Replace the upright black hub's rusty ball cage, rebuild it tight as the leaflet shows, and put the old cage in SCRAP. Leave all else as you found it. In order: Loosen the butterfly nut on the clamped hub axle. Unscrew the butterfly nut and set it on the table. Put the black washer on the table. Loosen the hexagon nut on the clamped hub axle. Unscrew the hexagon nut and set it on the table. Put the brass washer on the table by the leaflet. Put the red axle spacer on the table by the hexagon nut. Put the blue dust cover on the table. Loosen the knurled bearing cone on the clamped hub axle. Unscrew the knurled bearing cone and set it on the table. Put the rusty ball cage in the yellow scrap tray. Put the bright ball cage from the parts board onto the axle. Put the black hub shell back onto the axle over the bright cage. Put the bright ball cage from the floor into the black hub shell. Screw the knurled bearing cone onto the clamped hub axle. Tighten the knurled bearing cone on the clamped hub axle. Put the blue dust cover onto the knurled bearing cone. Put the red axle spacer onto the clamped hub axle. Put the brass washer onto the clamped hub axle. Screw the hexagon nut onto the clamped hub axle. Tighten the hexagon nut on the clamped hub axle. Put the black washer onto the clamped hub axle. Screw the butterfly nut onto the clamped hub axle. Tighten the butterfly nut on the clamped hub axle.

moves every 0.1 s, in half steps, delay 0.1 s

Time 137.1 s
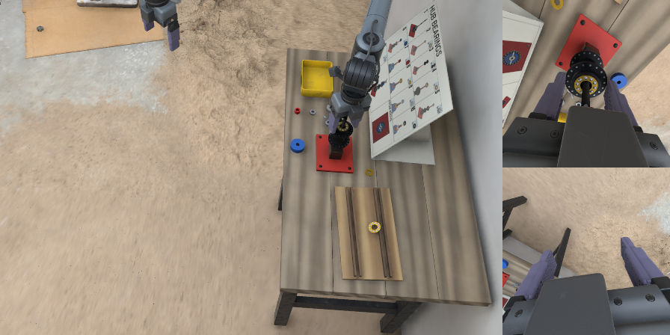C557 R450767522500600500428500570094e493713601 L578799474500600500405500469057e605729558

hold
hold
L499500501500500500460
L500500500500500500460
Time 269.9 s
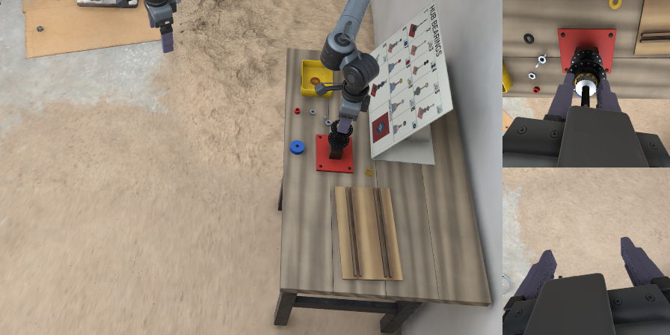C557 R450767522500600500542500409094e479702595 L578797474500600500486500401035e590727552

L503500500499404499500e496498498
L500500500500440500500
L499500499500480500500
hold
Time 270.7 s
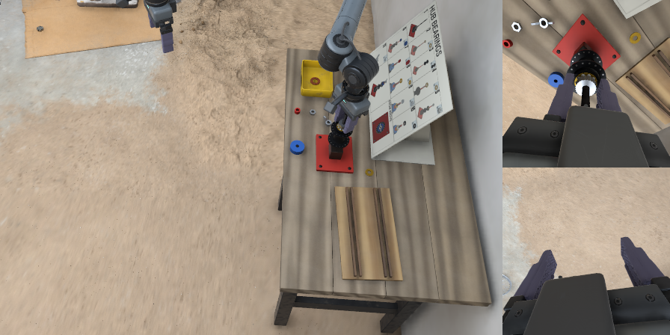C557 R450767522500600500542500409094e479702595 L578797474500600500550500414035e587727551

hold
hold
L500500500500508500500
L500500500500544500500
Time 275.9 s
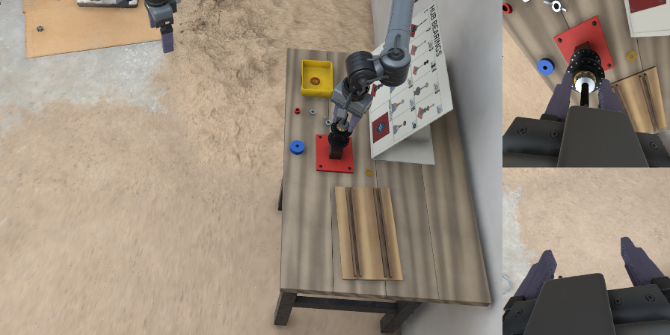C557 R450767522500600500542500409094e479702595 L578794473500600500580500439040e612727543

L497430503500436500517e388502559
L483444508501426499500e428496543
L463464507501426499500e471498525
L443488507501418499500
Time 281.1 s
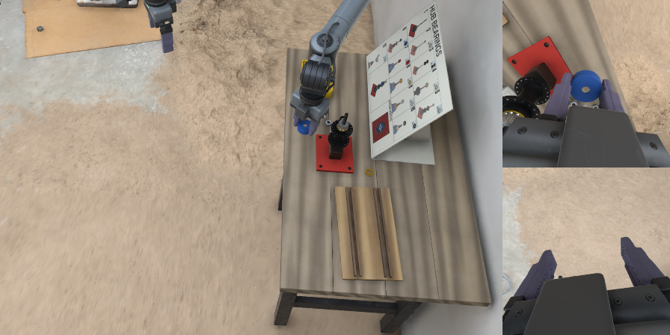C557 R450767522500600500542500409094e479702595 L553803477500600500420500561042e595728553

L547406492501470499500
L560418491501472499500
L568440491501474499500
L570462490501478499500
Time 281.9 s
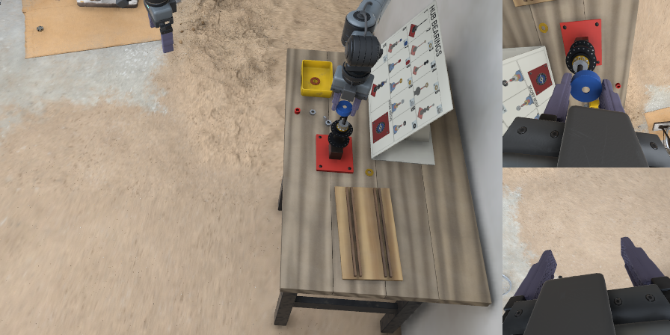C557 R450767522500600500542500409094e479702595 L576781474500600501405500532042e609729556

L510506499
L503502500
hold
hold
hold
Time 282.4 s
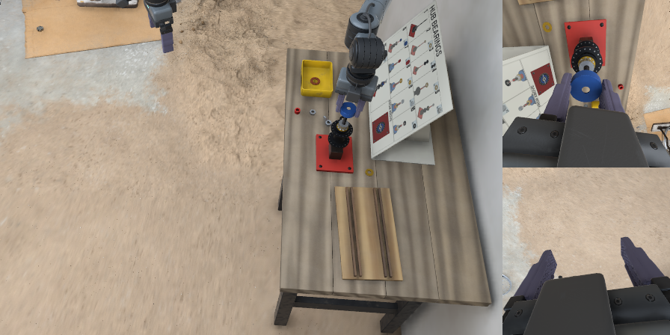C557 R450767522500600500542500409094e479702595 L578781474500600500405500530042e609729557

L499506499
L499514499
L500518500
L501518501
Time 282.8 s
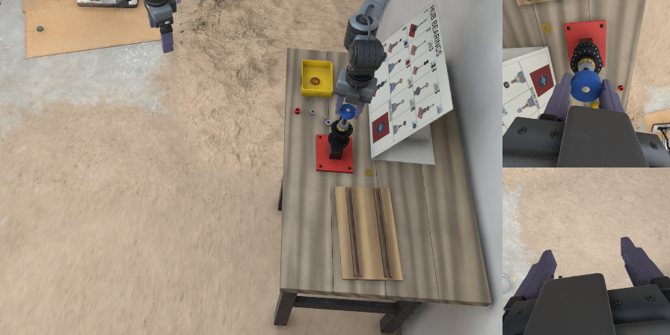C557 R450767522500600500542500409094e479702595 L578783473500600500405500530042e608729557

L500518500
L499520501
L499528501
L500536500
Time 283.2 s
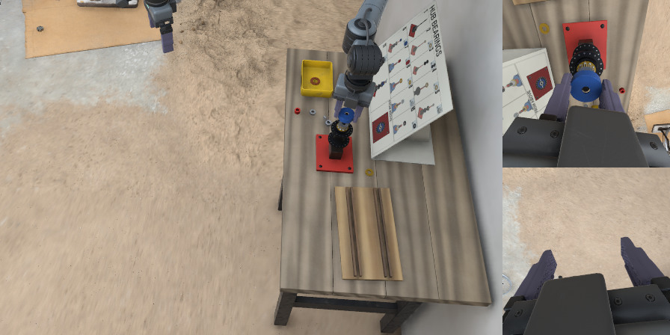C557 R450767522500600500542500409094e479702595 L578788474500600501405499530042e606729558

L500538500
L500536500
L500528500
L500518500
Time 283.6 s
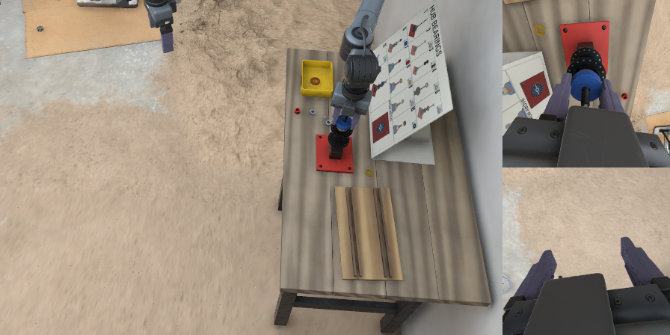C557 R450767522500600500542500409094e479702595 L577796474500600501405499530042e603729558

hold
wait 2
L500500500500500500514
hold
hold
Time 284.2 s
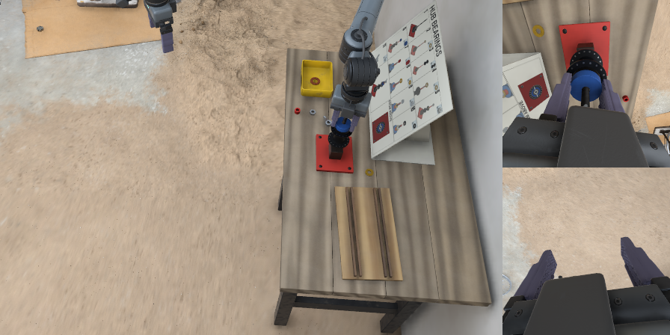C557 R450767522500600500542500409094e479702595 L577797474500600500405500530042e602729558

hold
L500496500
L500482500
L501462499
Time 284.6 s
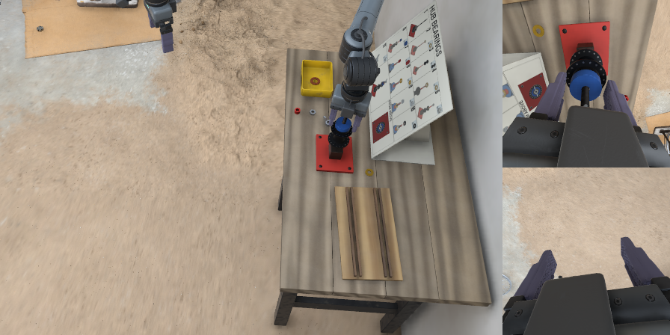C557 R450767522500600500542500409094e479702595 L577797474500600500405500530056e602729558

L501442499500504500500
L499430501500508500477
L491442514500510500500
L483462529500510500500
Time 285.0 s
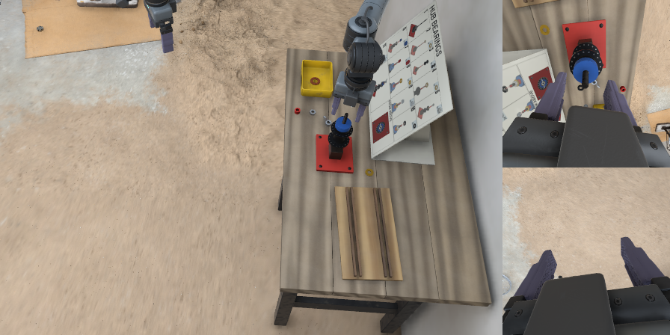C557 R450767521500600500542500409094e479702595 L577784474500600500406500534056e607729558

L464482555501512499500
L449496575501514499500
L445510585500516500500
L445524585501518501500
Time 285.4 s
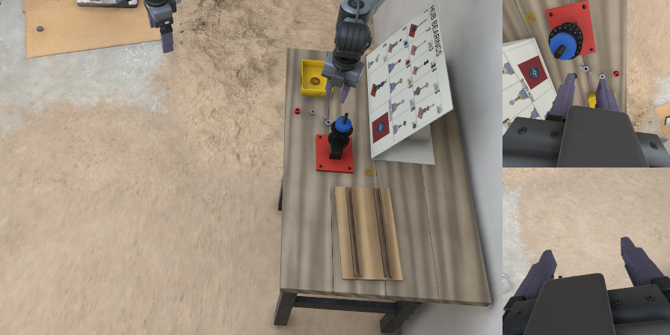C557 R450767522500600500542500409094e479702595 L569781487501600500410501543033e614728562

L448540582501518501500
L449554575501518501500
L460570562500518500500
L466584551500518500500
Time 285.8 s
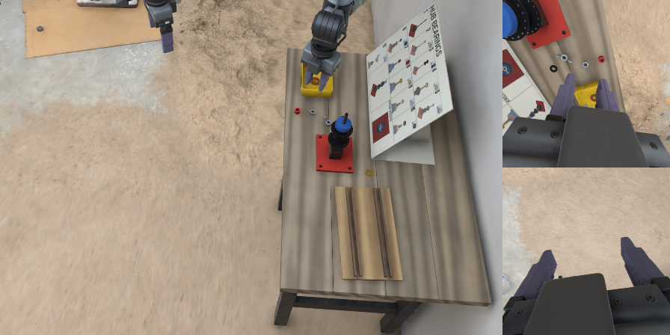C557 R450767522500600500542500409094e479702595 L557790504500600501417500555033e617727569

L475592540499518501500
L481594529500516503500
L490588518501514501500
L493578510500512500500
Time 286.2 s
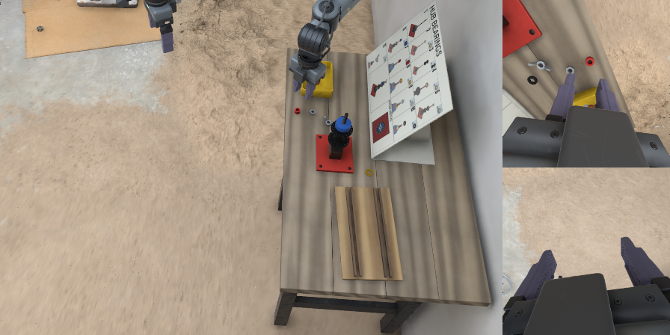C557 R450767522500600500542500409094e479702595 L552811512500600501424500565033e611727574

L496564504500510500500e472502496
L498550504500508500500e476502498
L499534501e485500495
L501522499499502501500
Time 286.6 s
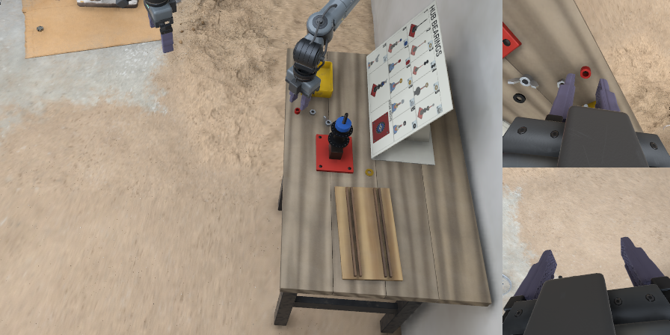C557 R450767522500600500542500409094e479702595 L551824513500600501429500570033e605728573

L501510499
hold
hold
hold
L500510500
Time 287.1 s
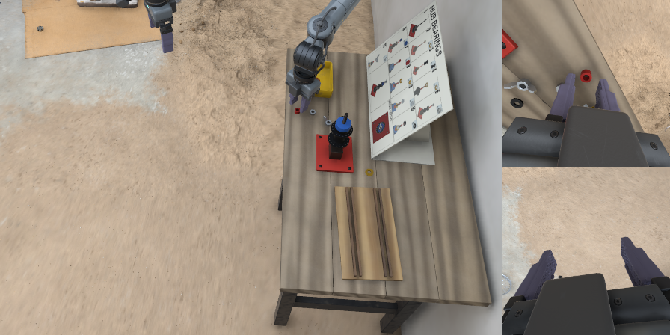C557 R450767522500600500542500409094e479702595 L552826513500600500429500571033e604728573

L499520499
L499524499
L500524500
L501520501
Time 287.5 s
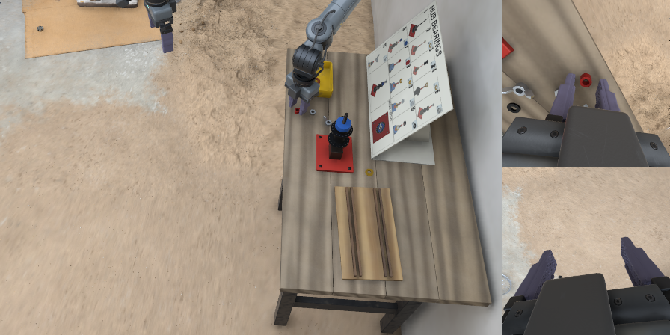C557 R450767522500600500542500409094e479702595 L551829513500600500429500571033e602728571

L500512500
L499506499
hold
hold
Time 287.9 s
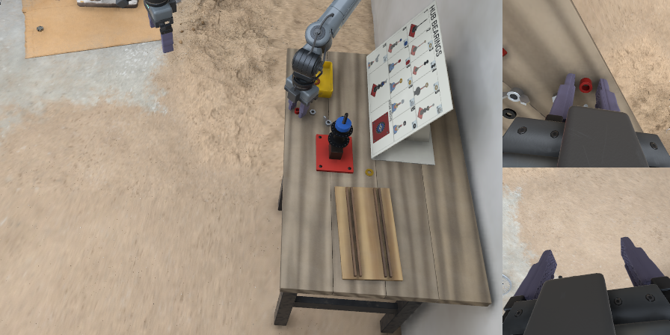C557 R450767522500600500542500409094e479702595 L551833513500600500429500571033e601728570

L500500500500500500468
hold
hold
hold
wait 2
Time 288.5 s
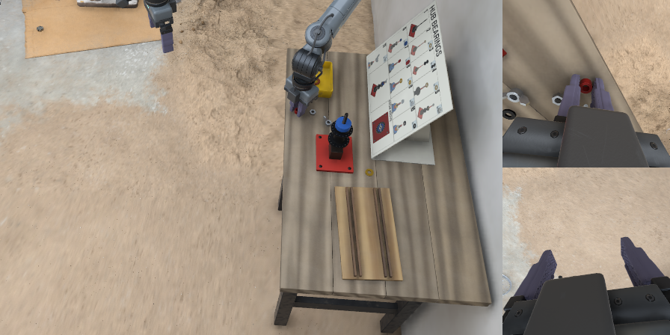C557 R450767522500600500542500409094e479702595 L551833513500600500429500571017e601728570

hold
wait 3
L500480500
L501456499
L504430496501494499500
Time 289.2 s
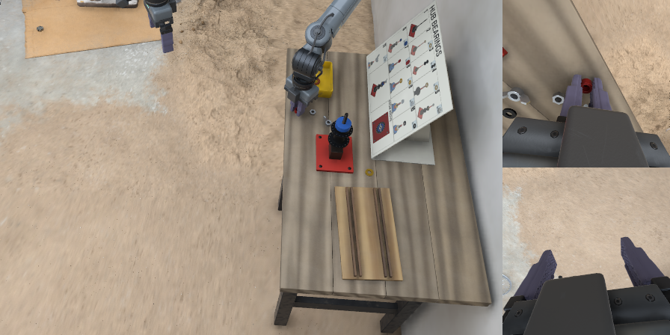C557 R450767522500600500542500409094e479702595 L551831513500600500429500571016e602728571

L507408490501488499500
L510398482500484500500
L516398474500480500500
L524402464500478500500
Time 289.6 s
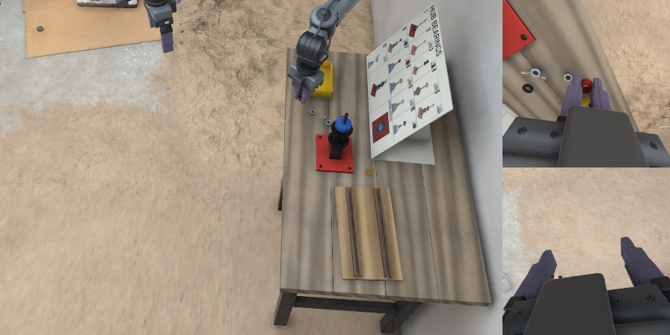C557 R450767522500600500542500409094e479702595 L553812511500600500424500565016e609727574

L528408454501478499500
L539420442501476499500
L545430431500476500500
L549444424500478500500
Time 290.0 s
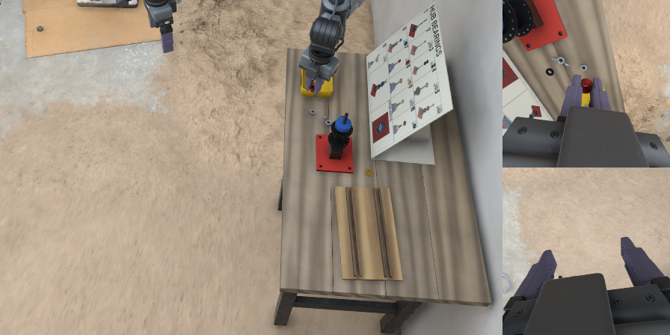C557 R450767522500600500542500409094e479702595 L559792501500600500414499552016e614728571

L549458421499480499500
L549472424499482499500
L546484432501486499500
L536492445501488499500
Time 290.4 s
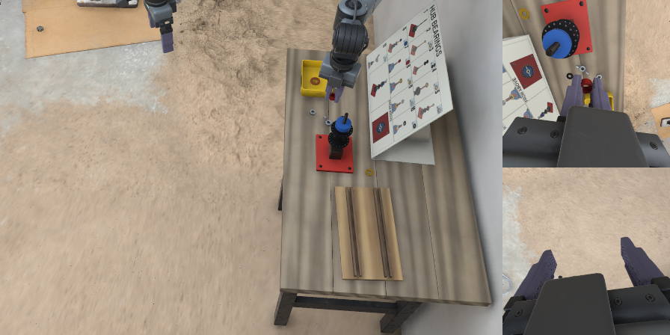C557 R450767522500600500542500409094e479702595 L570783485500600500407500538016e612728563

L527494456499490499500
L521498470
L515500481500498500500
L507500490500498500500
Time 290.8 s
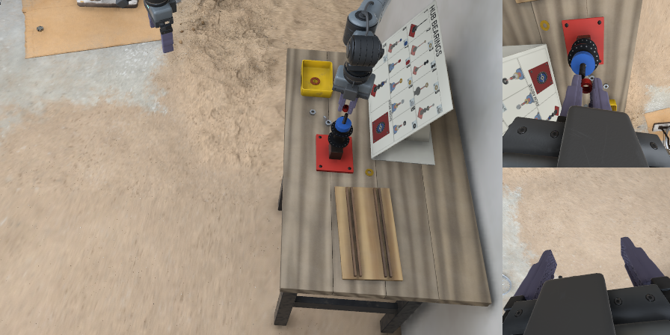C557 R450767522500600500542500409094e479702595 L577781474500600500405500531016e609729557

L500500497
hold
hold
hold
L500508500
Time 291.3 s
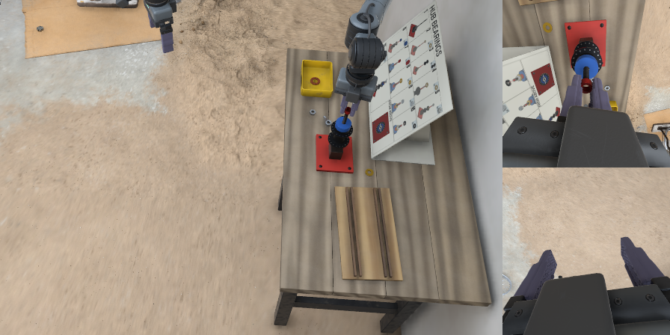C557 R450767522500600500542500409094e479702595 L578781474500600500405500530016e609729557

L500516500
L500524500
L500532500
L500538500
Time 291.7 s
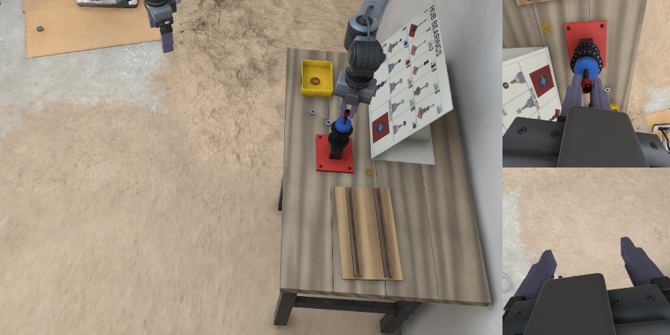C557 R450767522500600500542500409094e479702595 L578785473500600501405500530016e608729557

L500540500
L500530500
L500518500
L500508500
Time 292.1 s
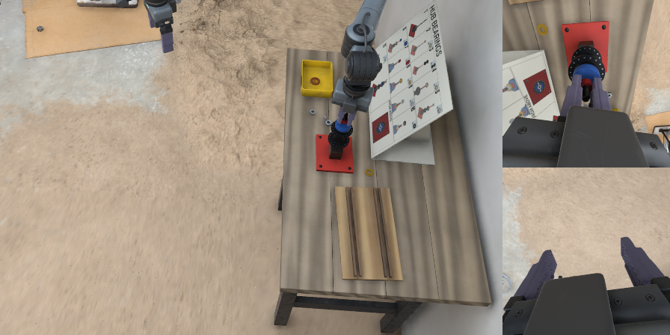C557 R450767522500600500542500409094e479702595 L578792474500600501405500530016e604729558

hold
hold
L500500500500500500514
hold
hold
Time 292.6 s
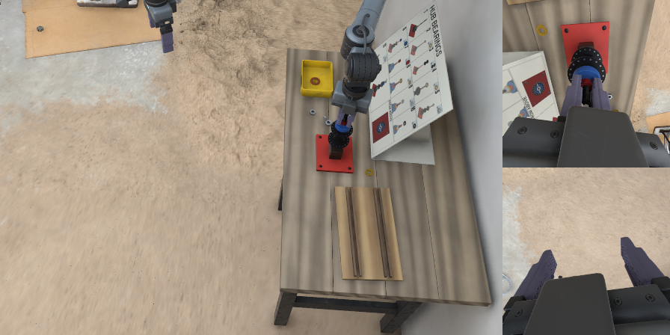C557 R450767522500600500542500409094e479702595 L578793473500600500405500530016e604729558

hold
hold
hold
L500492500
L500476500
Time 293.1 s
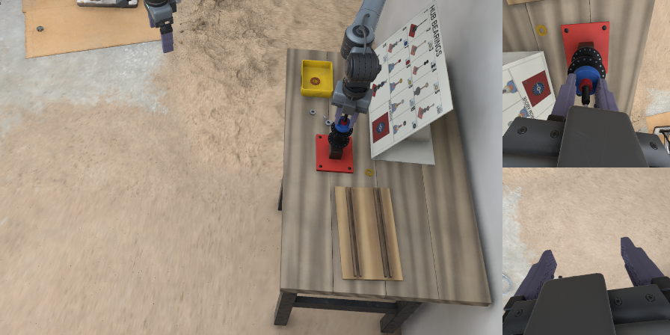C557 R450767522500600500542500409094e479702595 L578794473500600500405500530030e604729558

L500458500500500500509
L500444500500498500500
L513448493500496500500
L533464480500496500500
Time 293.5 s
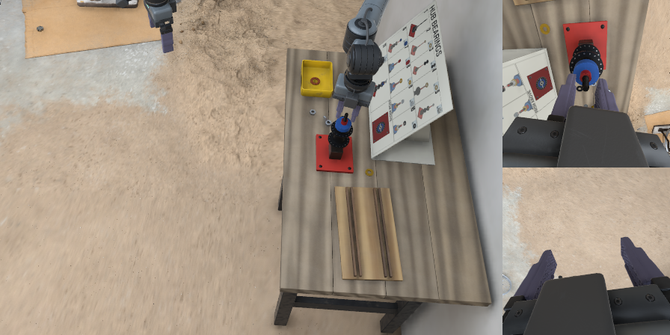C557 R450767522500600500542500409094e479702595 L578785473500600500405500530030e607729557

L553488466500496500500
L568512456500494500500
L569538457500494500500
L561558462500494500500
